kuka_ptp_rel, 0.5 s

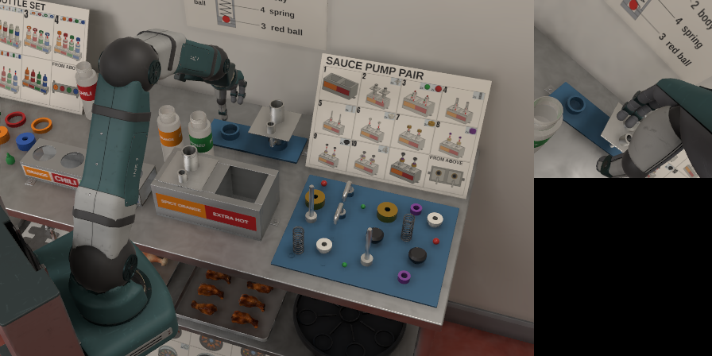R joints -32 29 101 15 1, 559 334 219, -3 -1 -100, 85 52 -3, 54, tips 15 13 124, 21 81 126, 4 81 125. Torso joints 673. Base. Camera -166 -826 1350, 41 57 -71, 80 -61 -3

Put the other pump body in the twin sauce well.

PTP_REL {A1 4.17, A2 15.94, A3 -24.47, A4 7.29, A5 -1.04}
GRIP(54.0)
